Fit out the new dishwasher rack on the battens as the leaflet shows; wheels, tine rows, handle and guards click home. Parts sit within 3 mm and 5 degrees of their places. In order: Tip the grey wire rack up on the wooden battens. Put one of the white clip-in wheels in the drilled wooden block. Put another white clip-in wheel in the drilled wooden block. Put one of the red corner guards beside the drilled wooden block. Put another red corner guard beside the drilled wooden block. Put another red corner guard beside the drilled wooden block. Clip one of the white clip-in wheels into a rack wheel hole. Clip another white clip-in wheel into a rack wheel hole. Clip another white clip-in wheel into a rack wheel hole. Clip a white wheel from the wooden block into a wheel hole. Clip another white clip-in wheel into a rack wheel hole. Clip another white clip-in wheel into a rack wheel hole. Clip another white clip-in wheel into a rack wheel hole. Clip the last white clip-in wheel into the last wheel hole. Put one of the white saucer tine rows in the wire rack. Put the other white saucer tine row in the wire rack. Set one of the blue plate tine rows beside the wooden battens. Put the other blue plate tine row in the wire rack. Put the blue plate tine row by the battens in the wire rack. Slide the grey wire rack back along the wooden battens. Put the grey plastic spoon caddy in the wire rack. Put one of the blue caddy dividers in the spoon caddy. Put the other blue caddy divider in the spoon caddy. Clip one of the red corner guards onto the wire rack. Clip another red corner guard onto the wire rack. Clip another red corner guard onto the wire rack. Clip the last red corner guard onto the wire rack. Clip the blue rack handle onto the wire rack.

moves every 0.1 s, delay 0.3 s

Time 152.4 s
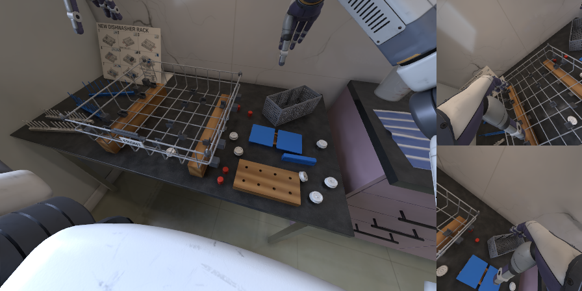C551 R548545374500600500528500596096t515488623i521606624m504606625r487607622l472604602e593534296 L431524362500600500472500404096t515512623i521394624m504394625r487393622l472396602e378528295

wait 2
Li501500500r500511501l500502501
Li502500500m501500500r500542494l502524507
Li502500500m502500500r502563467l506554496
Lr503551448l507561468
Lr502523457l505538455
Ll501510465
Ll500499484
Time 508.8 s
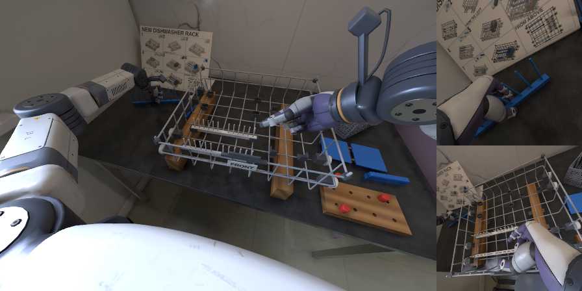C551 R530562318418557508543550575027t516518625i515576626m507543574r490540566l479539560e630553264 L419623425500600500499500400012t515468625i521441626m504442626r487441622l473438609e399563321

Lt502478493i499511496m500504498r501504498
Lr501505498
hold
hold
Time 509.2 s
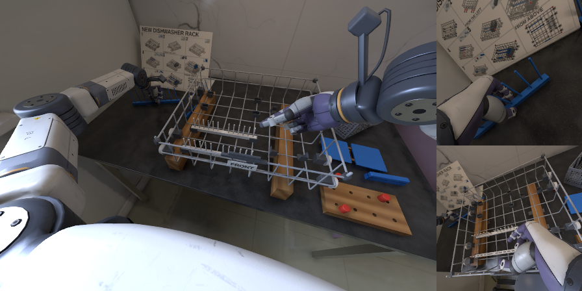C551 R530562318418557508543550575027t516518625i515576626m507543574r490540566l479539560e630553264 L419623425500600500499500400010t515468624i521442626m504443625r487446623l472446609e399563321

L500497500
L500491500
L500480500
L500471500e496487498
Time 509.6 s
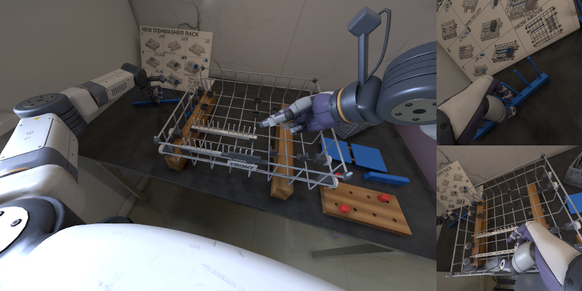C551 R530562318418557508543550575027t516518625i515576626m507543574r490540566l479539560e630553264 L419623425500600500499500400009t515467625i520442626m504443625r487446623l472447609e399563321

L501460500500501500500e496483498
L500453500500502500500e497481500
L500449500500502500500e498481499
L500447500500503500500e500482502
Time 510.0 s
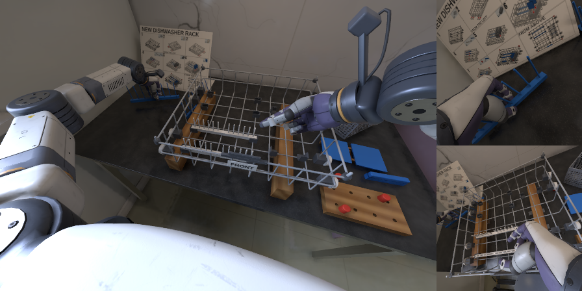C551 R530562318418557508543550575027t516518625i515576626m507543574r490540566l479539560e630553264 L419618425500600500499500400009t516466625i520442626m504443625r487447622l472447609e398559321

L500446500500503500500t500480493i500513495e503480502
L501446500500503500500
L503448499500503500500
L507453498499504500500
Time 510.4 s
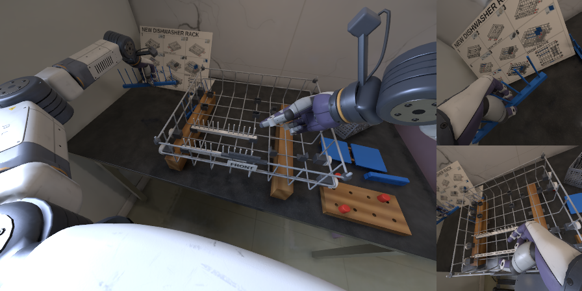C551 R530562318418557508543550575027t516518625i515576626m507543574r490540566l479539560e630553264 L419598425500600501497501400009t516466625i520442626m504443625r487447622l472447609e397552321

L518464497
L531477495500503501500
L542489493500504501500e507493503
L550496492500504500500e508495503
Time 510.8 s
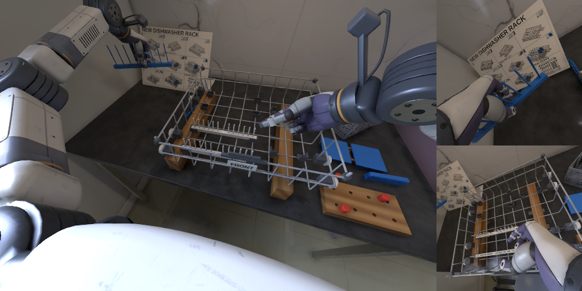C551 R530563318418557508543550575027t516518625i515576626m507543574r490540566l479539560e630553264 L420575425500600501492501400009t516467625i521442626m504444625r487447622l472447609e400543322

L553500491500503500500
L553501491500503500500
L553501490500503500500t499480493m500503499r501505498
L554500490500503500500
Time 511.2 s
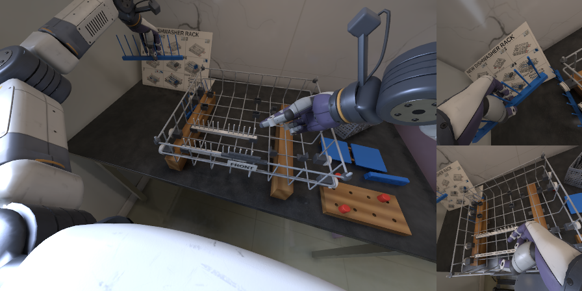C551 R530562318418557508543550575027t516518625i515576626m507543574r490540566l479539560e630553264 L437566422500600500486500401009t516467625i521442626m504444625r487447622l472447609e404540324

L553499491500503500500e521495509
L553500491500503499500e522495509
L552500491500503500500e525495509
L553500491500503500500e528496509
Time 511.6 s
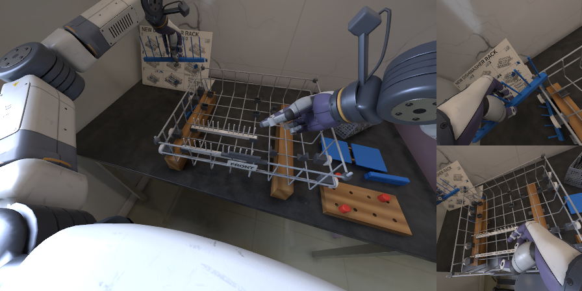C551 R530562318418557508543550575027t516518625i515576626m507543574r490540566l479539560e630553264 L461566418499600501482500402009t515467625i521442626m504444625r488447622l472447609e411540328

L553499491500503500500e531496509
L552501491500504500500e533497509
L546507492500504500500e529500507
L537515493500503500500
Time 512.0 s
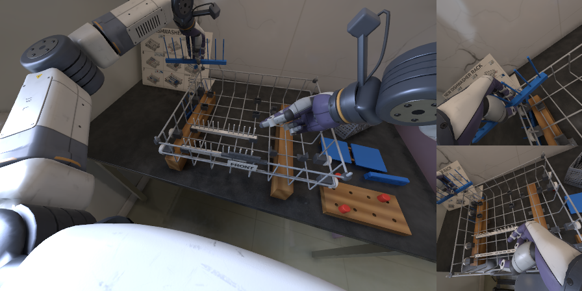C551 R530563318418557508543550575027t516518625i515576626m507543574r490540566l479539560e630553264 L481567415499600501478500402009t515467625i521442626m504444625r488447622l472447609e422538332

L525528495500503500500
L513540498500503499500
L504546500500503499500t498481493r500505497
L500545500500502500500
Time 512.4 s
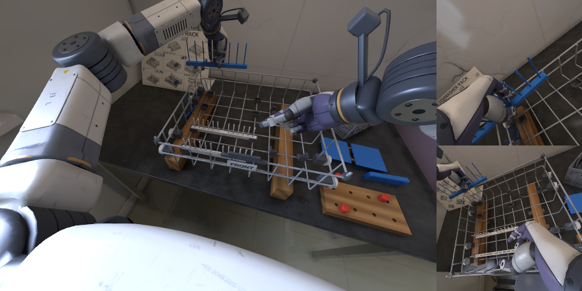C551 R530562318418557508543550575027t516518625i515576626m507543574r490540566l479539560e629553264 L503569411499600500472500404009t515467625i521442626m504444625r488447622l472447609e434538335

L499537500500502500500e497515501
L500529500m501501500r501502499
L500518500
L500512500
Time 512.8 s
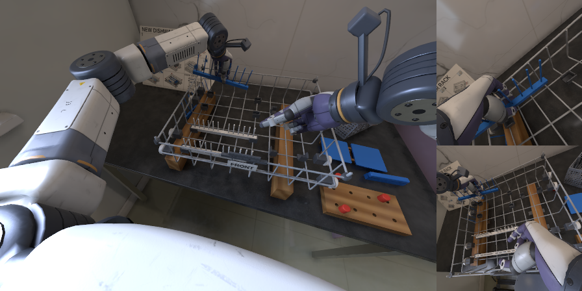C551 R530562318418557508543550575027t516518625i515576626m507543574r490540566l479539560e630553264 L507587410499600501469500405009t515468625i521442626m504444625r487448621l472447609e434547336

L498512501
hold
Lt502479493r500502499
hold
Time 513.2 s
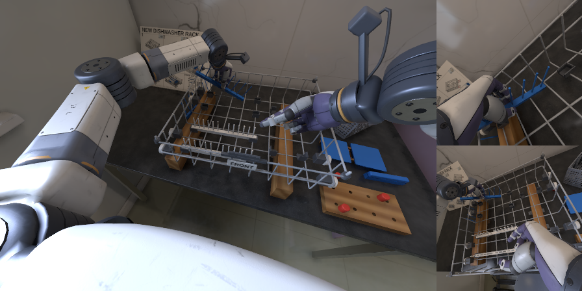C551 R530562319418557509543550576027t516518625i515576626m507543574r490540566l479539560e629553265 L507594410497600501467501405009t513468625i520443625m505444625r488448621l472447609e434549337

hold
L498506502
hold
L499506501498500494500t503479493
L501506501497501492500
L503507501496501490500
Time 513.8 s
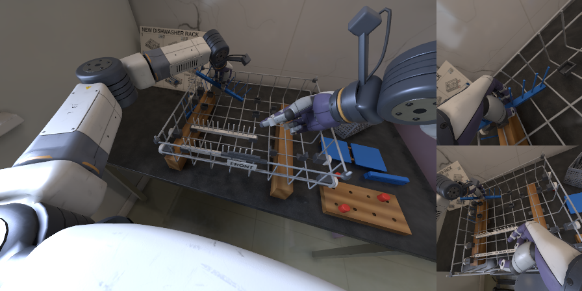C551 R530562318418557509543550575027t516518625i515576626m507543574r490540566l479539560e629553264 L507595410495600502468500405009t513468625i520443625m505444625r487447621l472447609e434549337

L504508501495501489500
L506508500494501488500t506479493r501502499
L508509500493502486500
L509510499493502486500t510478493r500501499
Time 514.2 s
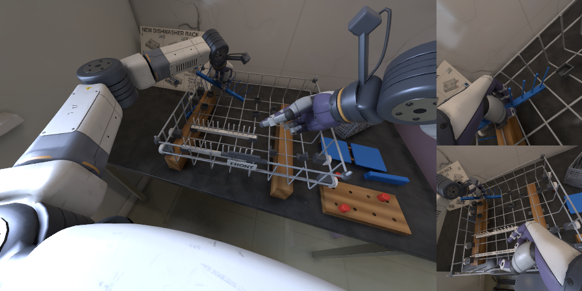C551 R530562319418557509543550575027t516518625i515576626m507543574r490540566l479539560e629553265 L508594410499600500467500405010t512468625i520443625m505444625r487447621l472447609e434550337

L507506500494502487500t502486495i500503499m500505497
L506506500494502488500t502487495i500504499m500504498
L506507500494501488500
L506508500494501488500l500501500
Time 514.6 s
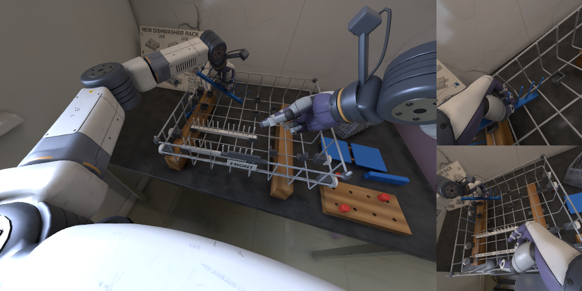C551 R530562318418557509543550575027t516518625i515576626m507543574r490540566l479539560e629553264 L512595409511599493466497406000t515459622i520450623m505445625r488447621l472447609e434552337

L506508500494501488500
L505509500494502488500i499506498
L506511500493502488500
L507513500493502487500
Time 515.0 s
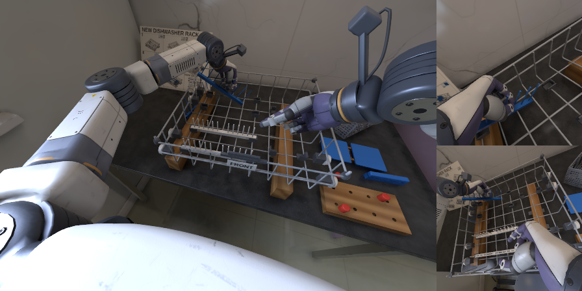C551 R530562318418557509543550575027t516518625i515576626m507543574r490540566l479539560e629553264 L516595408522597487464495407000t514457622i521449624m505448623r487448620l472447609e435555337

L508514499492503486500
L507516499493503487500m500502499
L507517498493502488500i500507497
Ll500501500
